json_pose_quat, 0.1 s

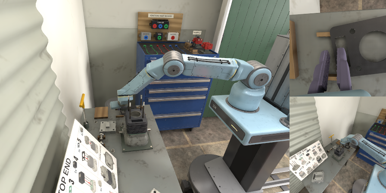R 694 -281 37, 9 -54 -84, -99 -16 0, 14. Camera 746 663 691, -18 -84 -51, -98 18 5
{"arm": {"position": [0.694, -0.281, 0.037], "rotation": [0.185, 0.730, -0.621, 0.216], "gripper": 0.014}}

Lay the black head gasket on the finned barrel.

{"arm": {"position": [0.694, -0.282, 0.025], "rotation": [0.183, 0.729, -0.622, 0.219], "gripper": 0.000}}
